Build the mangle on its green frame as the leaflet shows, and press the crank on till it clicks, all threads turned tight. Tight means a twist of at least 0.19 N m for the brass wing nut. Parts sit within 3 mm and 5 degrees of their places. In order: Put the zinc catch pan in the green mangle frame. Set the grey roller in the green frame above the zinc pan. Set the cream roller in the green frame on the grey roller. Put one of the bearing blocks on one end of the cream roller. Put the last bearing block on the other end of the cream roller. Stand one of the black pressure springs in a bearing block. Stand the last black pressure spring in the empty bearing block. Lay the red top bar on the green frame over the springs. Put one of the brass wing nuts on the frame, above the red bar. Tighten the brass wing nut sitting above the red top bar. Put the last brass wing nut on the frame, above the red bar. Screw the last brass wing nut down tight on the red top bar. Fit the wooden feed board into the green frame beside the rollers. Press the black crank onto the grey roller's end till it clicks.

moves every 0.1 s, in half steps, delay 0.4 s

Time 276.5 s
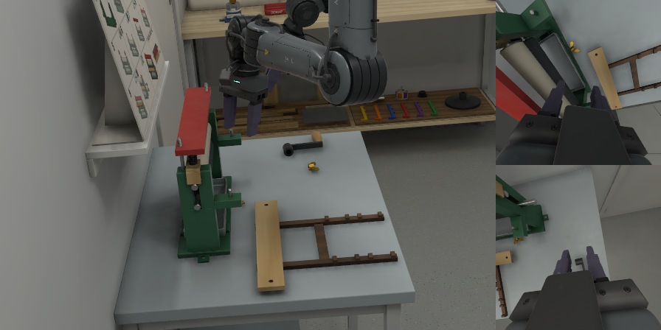C527 R496680709453588500500500600032e599588726 L481678633483598495576510436052e532620556

L502560524488532506500
L502532514494518502500
hold
hold
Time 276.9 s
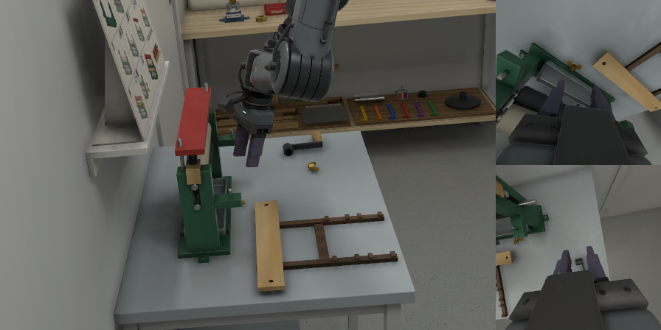C527 R496680709453588500500500600032e599588726 L482701642473596492542504409052e511617563

hold
hold
L500500500
hold
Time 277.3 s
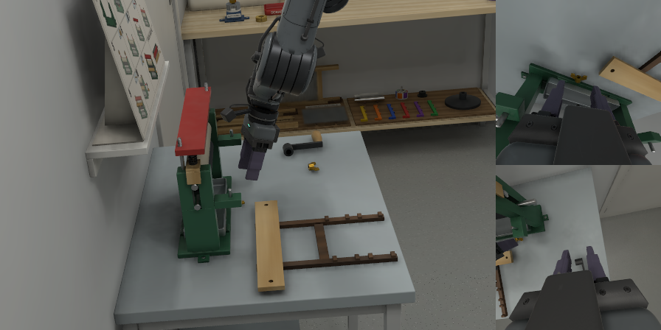C527 R496680709453588500500500600032e599588726 L482709646469595491527500404052e507617570

hold
L494520498500502500500
L488542496
L486548496
L486544496
L484540494
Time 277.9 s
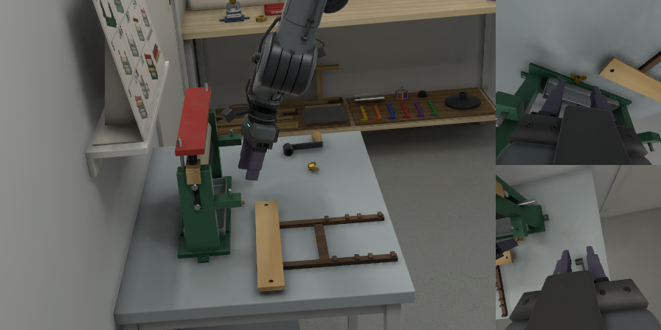C527 R496680709453588500500500600032e599588727 L482709645469595491528500404052e507617569

L486536496
L492526498
L498514500
L500510500
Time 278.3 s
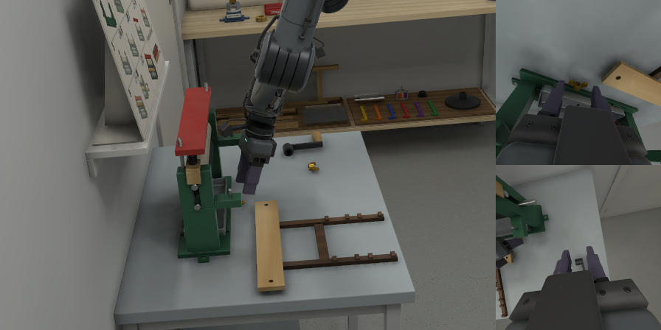C527 R496680709453588500500500600032e599588727 L479719644469595491527500404052e507617574

L500508500
L500504500
hold
L500502500500500500460
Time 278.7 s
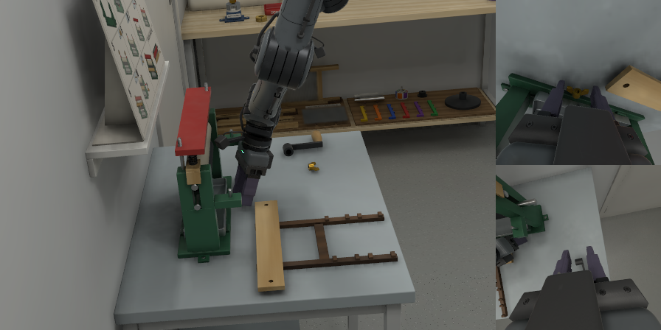C527 R496680709453588500500500600032e599588726 L477725644469595491527500404052e507617578

L500502500500500500460
L500502500500500500460
hold
L500502500500500500460
L500502500500500500490
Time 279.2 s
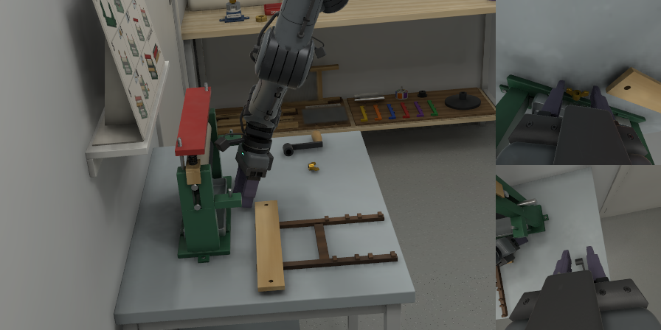C527 R496680709453588500500500600032e599588727 L477725644469595491527500404051e507617579

L500502500500500500490
L500502500500500500490
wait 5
L510474502
L518446502502498500500
L514436492510492500500
L506436480522482500500
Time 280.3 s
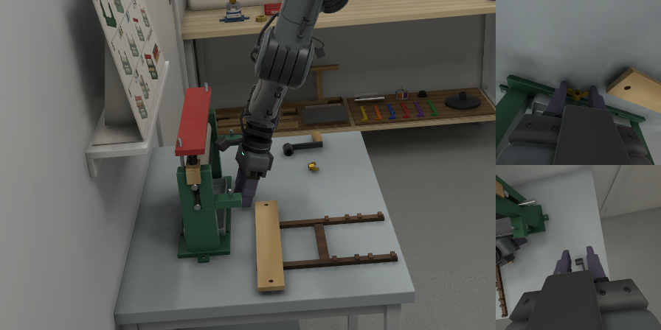C527 R496680709453588500500500600032e599588727 L477725644469595491527500404042e507617579

L502428462538470500500
L498418446554460500500
L496408436562452496500
L494400436564452492500
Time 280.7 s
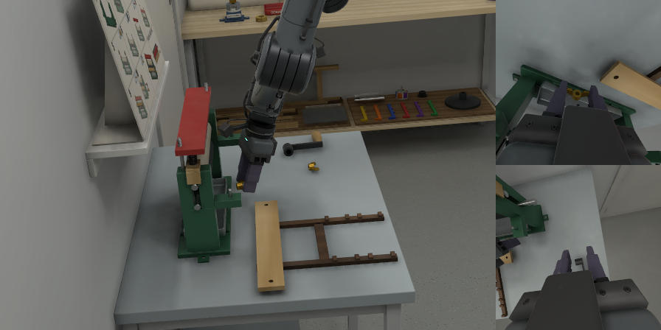C527 R496680709453588500500500600032e599588727 L480716644469595494529503404042e507617570

L494398438566454486500
L492398436566454482500
L492398434566456478500
L492398434566460474500
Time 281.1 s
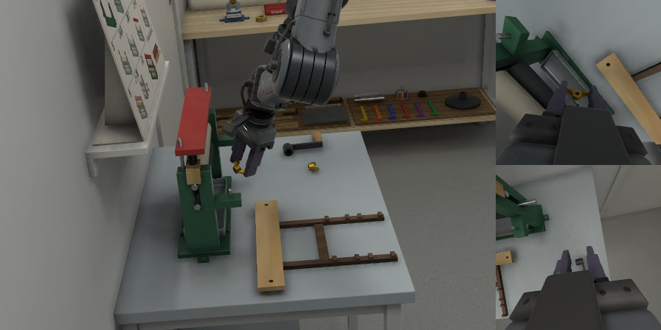C527 R496680709453588500499500600032e599588727 L480698633469593520555535424042e514611541

L484404436564466470500
L472412440562470468500
L458428444556476466500
L448448444552480466500
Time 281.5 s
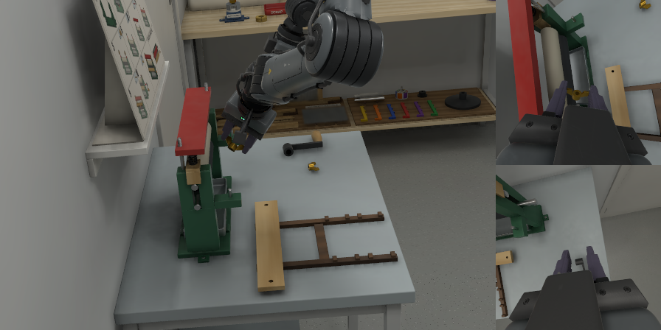C527 R496680709453588500500500600032e599588727 L479673617467576555582552477042e527594514

L436462444552482466500
L432474446550484468500
L442486460538488474500
L456496478524494484500
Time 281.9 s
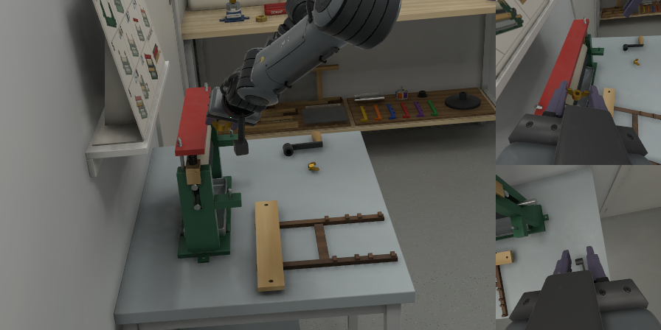C527 R496680709453588500500500600032e599588727 L472656604469555578594531515042e530575501

L460504496512496492500
L462510506
L478508508
hold
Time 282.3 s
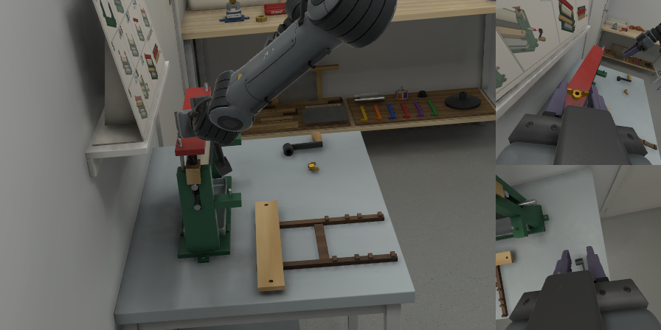C527 R496680709453588500500500600032e599588727 L459651594470534589595503531042e529574501

hold
hold
hold
hold
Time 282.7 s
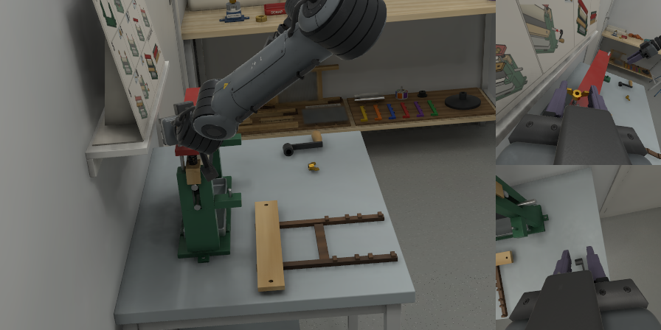C527 R496680709453588500500500600032e599588727 L452652595470531590595500532042e526579503

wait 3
L500502500
L498506500
L498508500
L498510498
L500510498
L500510500
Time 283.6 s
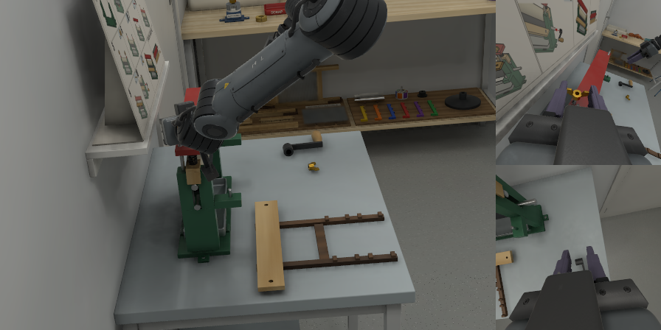C527 R496680709453588500500500600032e599588727 L452653595470532590595500532042e526579503

L500510500
L500508500
L500508500
L498510500
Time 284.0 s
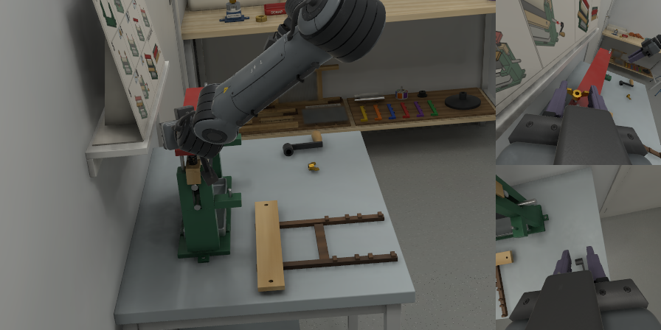C527 R496680709453588500500500600032e599588727 L452655594470532590595500532042e525580504

L498508500
hold
L500500500500500500500
hold
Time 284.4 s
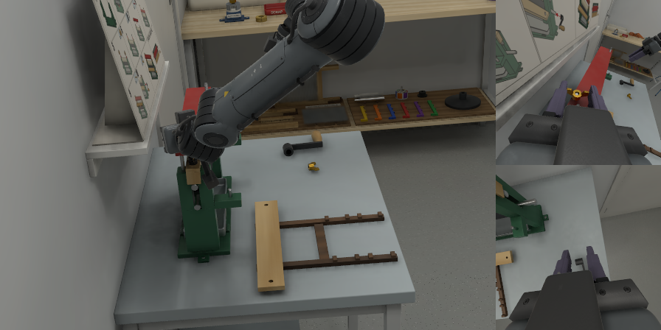C527 R496680709453588500500500600032e599588727 L452657595470532590595500532042e525581505

hold
hold
hold
hold
L500500500500500500512
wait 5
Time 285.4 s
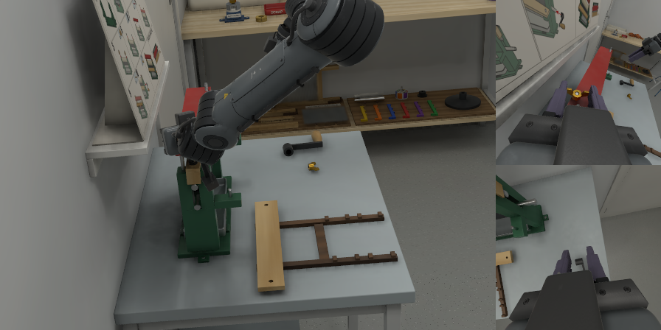C527 R496680709453588500500500600032e599588727 L452657595470531590595500532042e525582505

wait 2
L504494486498498498500
L508490476496496494500
L504494482488486484500
L498498500480476472500
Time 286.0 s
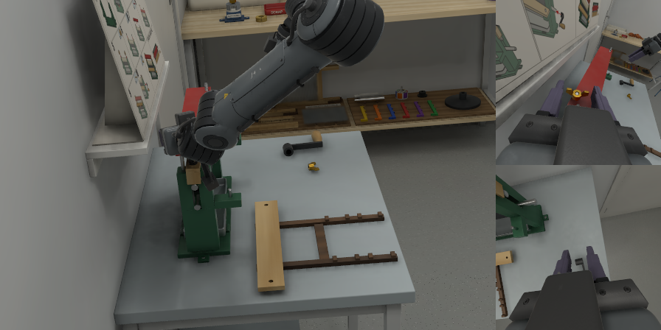C527 R496680709453588500500500600032e599588727 L452657595470531590595500532054e525582505

L496500514474464460500
L494502518468452450500
L492500518466442452500
L490498516466434460460
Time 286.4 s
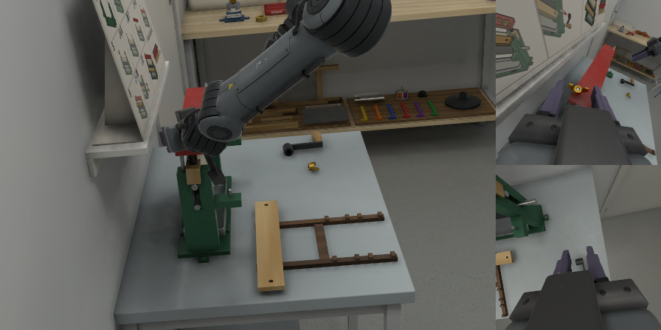C527 R496680709453588500500500600032e599588727 L453656591466540585592494539054e527578503

L492498516468428468460
L492496514470426474460
L492494512472428484460
L492492514474432494466
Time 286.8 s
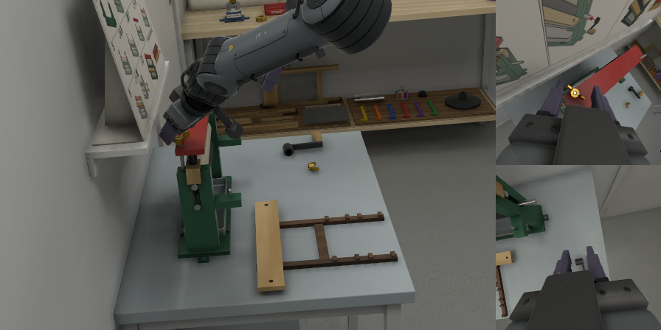C527 R496680709453588500500500600032e599588727 L451656595458570557564479574054e527576502

L494496510480444498500
L496504506484458498500
L500520502490474498500
L502536502
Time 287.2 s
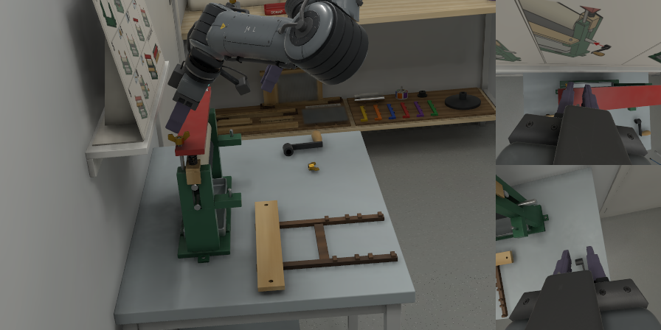C527 R496680709453588500500500600032e599588726 L450654598451586514512491599014e521591513

L498528494
hold
hold
hold
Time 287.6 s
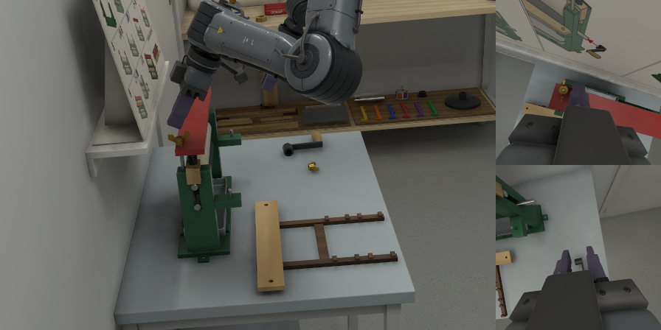C527 R496680709453588500500499600032e599588726 L450656600450587493485500599000e520606530

L526502498
L552502496
L552500482
L536500468e486456460
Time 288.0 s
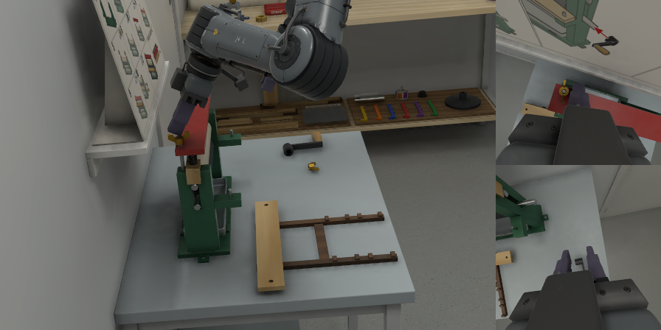C527 R496680709453588500500500600032e599588727 L449659600450586493485500599000e515602527

L512500458e486454462
L492502452e494458466
L470502458e502476480
L450502472e500498500
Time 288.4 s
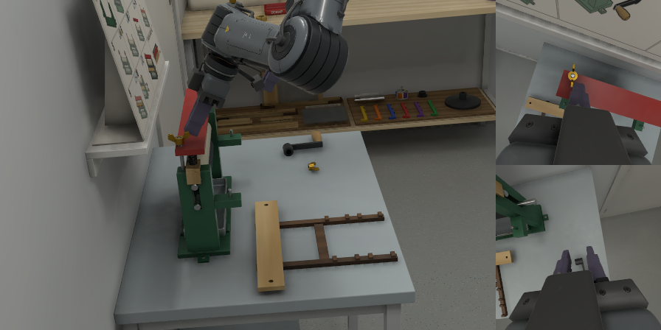C527 R496680709453588500500500600032e599588727 L459659597450586493485500599000e514597521

L440500492e492518520
L438500508e482528534
L456500528e482536544
L478500544e486538548
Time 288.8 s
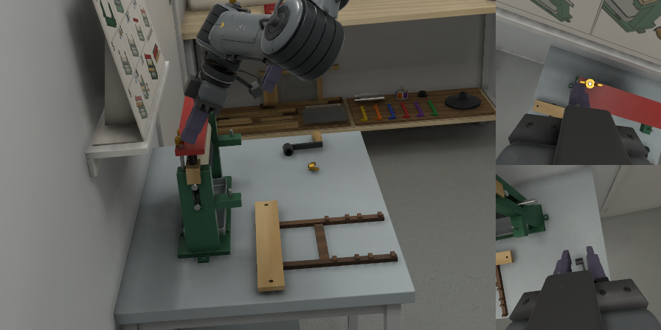C527 R496680709453588500500500600032e599588727 L455659588451587493486500599000e512589514

L502500548e496534544
L520500550e502530536
L544502536e512518518
L562502520e516504498
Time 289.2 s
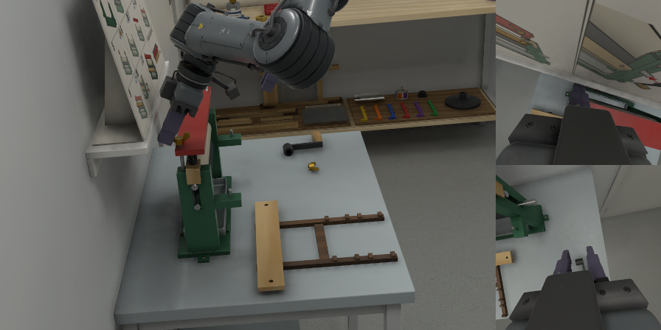C527 R496680709453588500500500600032e599588727 L445659591451587492485500599000e509594520

L564502498e510482476
L550500478e496462460
L526500460e484446452
L508502452e484438454
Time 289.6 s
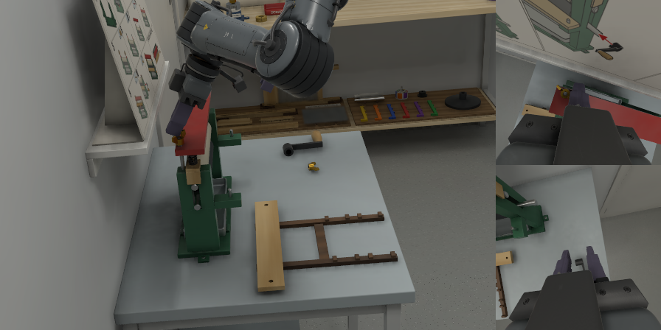C527 R496680709453588500500500600032e599588727 L450659599450587493485500599000e510601527

L484502452e490450466
L462502460e492468482
L444500478e488492502
L438500496e482510518
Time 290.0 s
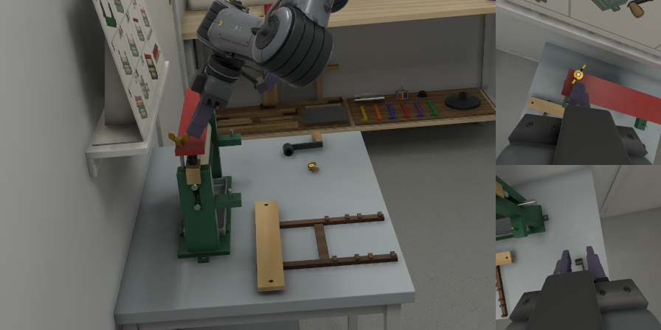C527 R496680709453588500500500600032e599588727 L459659594450586493486500599000e509593519

L444500516e478524534
L462500536e478534544
L486500546e486538546
L506498550e494540546
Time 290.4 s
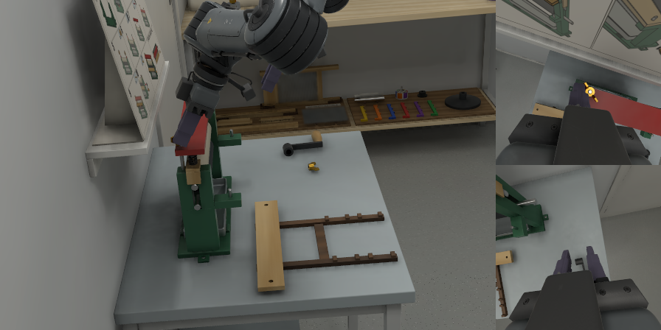C527 R496680709453588500500500600032e599588727 L451660587451587493485500599000e506586514

L528500546e508538536
L552502530e524530520
L564502510e528512498
L564502494e518490478
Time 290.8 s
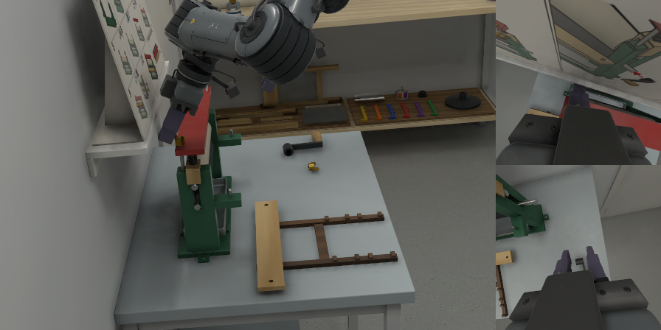C527 R496680708453588500500500600032e599588726 L445659594451587492485501599000e502592522

L540500472e496460460
L518500456e478436450
L496502450e474430452
L476502452e480438464
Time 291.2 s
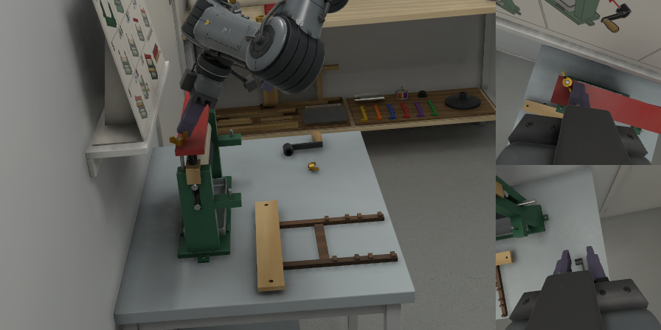C527 R496680709453588500500500600032e599588727 L454660599451587493486500599000e506598526

L456500466e484462484
L440500484
L438500506
L448500524
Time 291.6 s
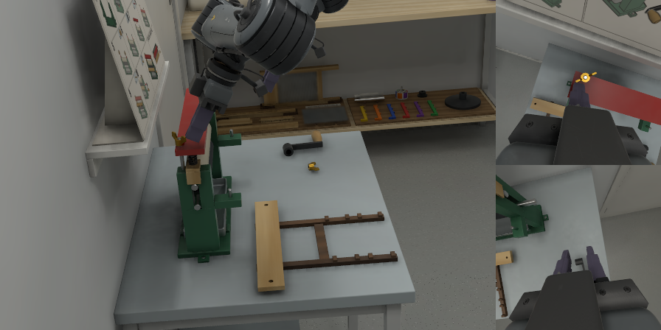C527 R496680709453588500500500600032e599588727 L458660591450587493486500599000e502587517

L472500540
L494500548
L516498548e492540544
L538500542e516546536
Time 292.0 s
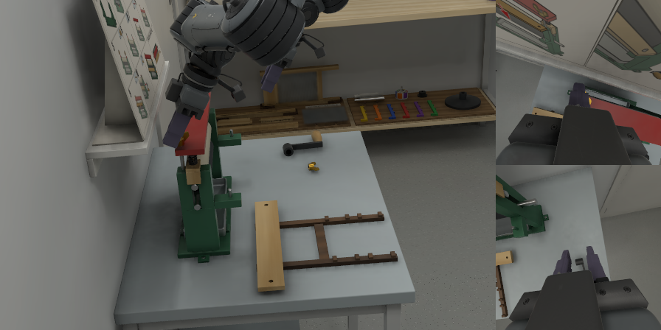C527 R496680709453588500500500600032e599588727 L447660589451587493485500599000e499583516

L558502524e548548518
L568504506e556530496
L556504482e530490470
L532500464e496452452
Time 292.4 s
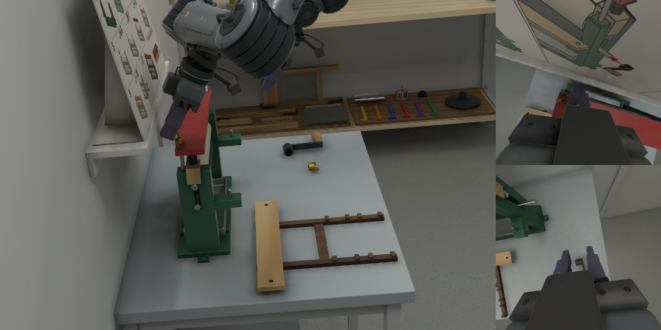C527 R496680709453588500500500600032e599588726 L447659598450586493485500599000e495590525

L510500454e478432450
L492502452e478430456
L468502458e484448470
L448500472e486470488
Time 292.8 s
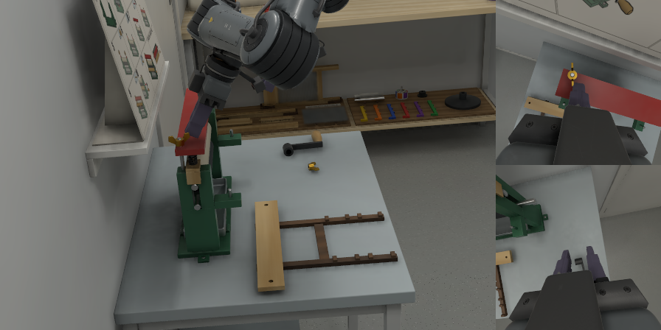C527 R497680709453588500500500600032e599588727 L458660598451587493485500599000e504595524

L440500492e482492508
L438498508e476510524
L456498530e474524536
L480500544e476532544
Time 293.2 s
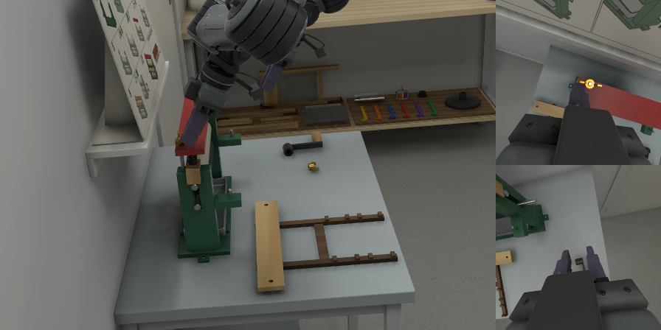C527 R496680709453588500500500600032e599588727 L455660588451587493486500599000e499582515

L504500548e486538544
L524500548e502542542
L548502534e528548526
L558504518e550546512
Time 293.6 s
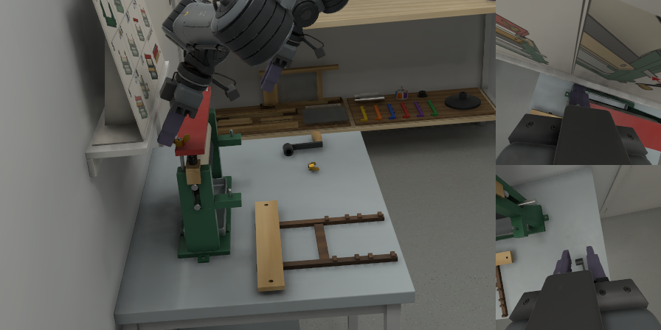C527 R496680709453588500500500600032e599588727 L445660590451587493485500599000e495583519

L544504508e538530504
Le516508500
hold
hold
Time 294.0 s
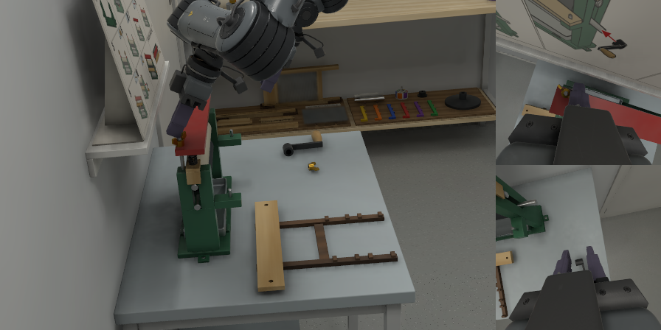C527 R496680709453588500500500600032e599588726 L450660599450586493485500599000e495592527

L502502500
L506502500
L510502498
L512502498e518506496
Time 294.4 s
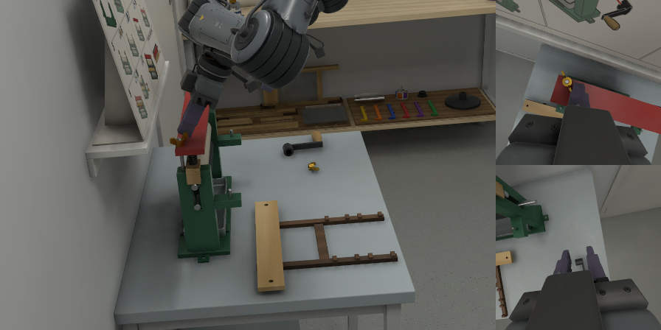C527 R496680709453588500500500600032e599588727 L454660600450587493485500599000e500596527

L512502496e522508496
L514502494e514502494
L512500492e506494492
L512500488e504492492
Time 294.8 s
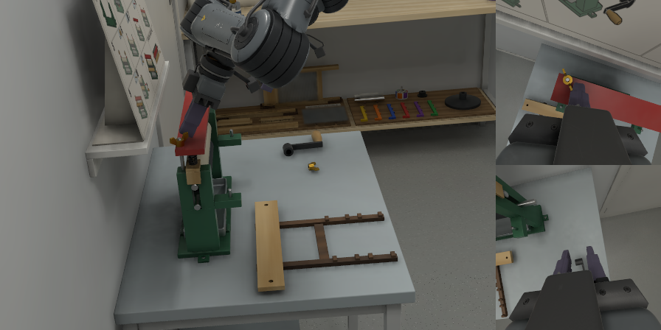C527 R496680709453588500500500600032e599588727 L455660600450586493485500599000e500595526

L512502486e504492492
L512502484e504492490
L514502482e506492490
L512504480e506490488
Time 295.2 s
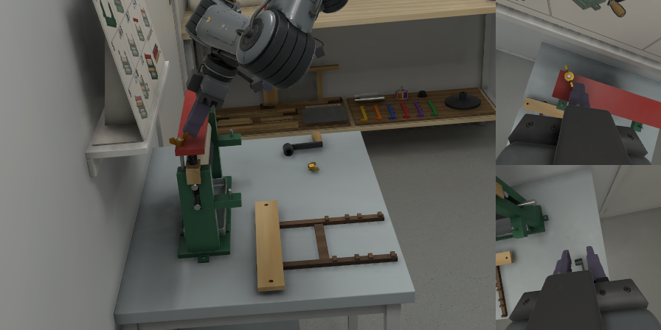C527 R496680709453588500500500600032e599588727 L457660599450586493486499599000e503596525

L512504476e508488488
L510504474e506488490
L508504474e506490490
L504504472e504492492
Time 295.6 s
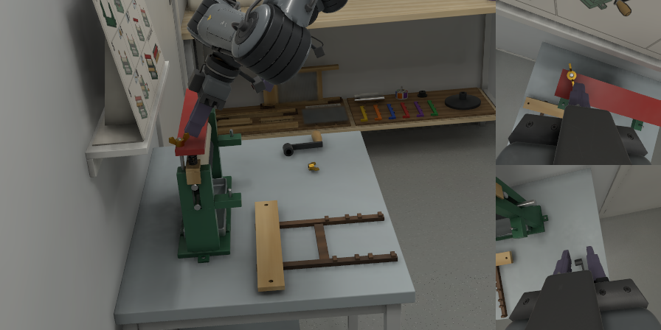C527 R496680709453588500500499600032e599588727 L458660598450586494486499599000e501593523

L502504470e504492492
L502500492498500500500
hold
hold
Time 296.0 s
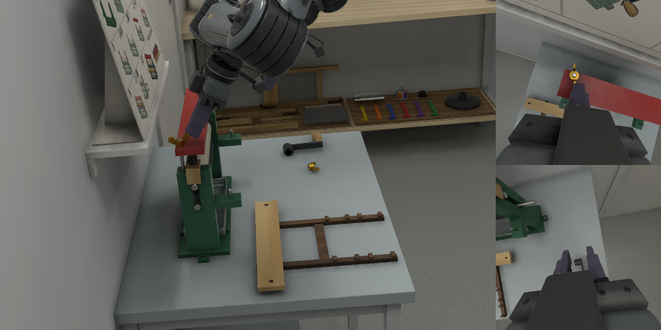C527 R496680710453588500500499600032e599588727 L458660597450587495487498599000e500589520

hold
hold
hold
L508496496
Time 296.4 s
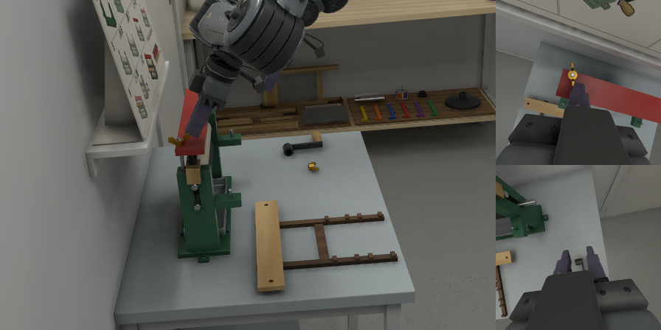C527 R496680709453588500500499600032e599588727 L458660598450587497488497599000e499588520

L512490502e546546514
L514478502e580566522
L512472502e604578536
L506480498e580558530
hold
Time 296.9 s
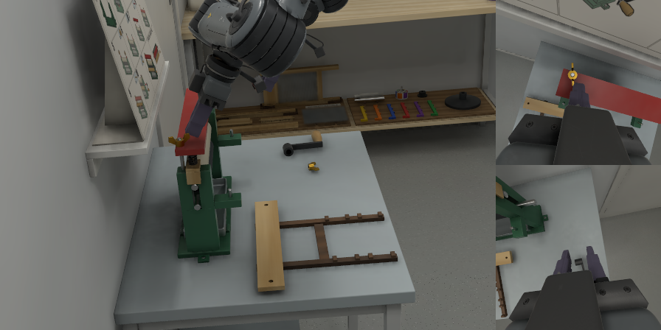C527 R496680709453588500500499600032e599588727 L458659598450587496487497599000e500590521

hold
hold
hold
hold
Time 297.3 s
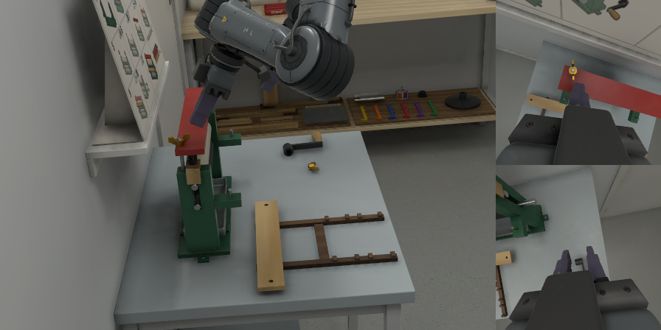C527 R496680709453588500500500600032e599588727 L461655598451587495487498599000e518603526

R508506492510478498526 L510494500
R516514484522456496500 L520492494500500498500
R524522480530440496500 L528504484500502496500e526486476
R526524476532432494500 L530516470500502494500e478446440
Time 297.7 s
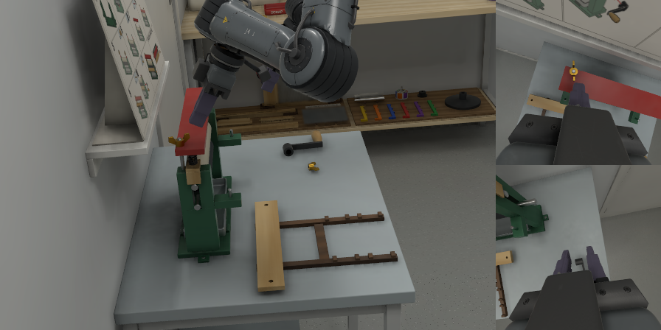C527 R496680709453588500500500600032e599588727 L461654598450587495487498599000e518604527

R522522476530434494500 L534526454500504490500e448406416
R520520480528438496500 L544534446502504486500
R524522478528436496500 L554542434502504484500
R528522476530430496500 L562546426502506484500
